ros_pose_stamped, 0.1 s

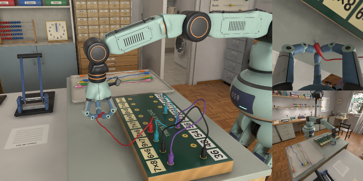R 702 22 36, 1 -8 -100, 2 100 -8, 14, tips 0 -15 132, 15 9 132, -11 6 131. Base. Camera 768 777 436, -24 -90 -37, -96 26 0
pose: {position: {x: 0.7023, y: 0.0222, z: 0.0364}, orientation: {x: 0.010, y: 0.999, z: -0.039, w: 0.004}}
gripper: {position: 0.0140}
thumb: {thumb_x: 0.0000, thumb_y: -0.0150, thumb_z: 0.1321}
index: {index_x: 0.0149, index_y: 0.0091, index_z: 0.1321}
middle: {middle_x: -0.0111, middle_y: 0.0057, middle_z: 0.1313}
base: {forward: 0.0000, left: 0.0000, turn_left: 0.000}

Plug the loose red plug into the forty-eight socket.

pose: {position: {x: 0.7002, y: 0.0229, z: 0.0744}, orientation: {x: 0.062, y: 0.998, z: -0.030, w: 0.000}}
gripper: {position: 0.0000}
thumb: {thumb_x: 0.0000, thumb_y: -0.0144, thumb_z: 0.1307}
index: {index_x: 0.0111, index_y: 0.0070, index_z: 0.1301}
middle: {middle_x: -0.0096, middle_y: 0.0055, middle_z: 0.1303}
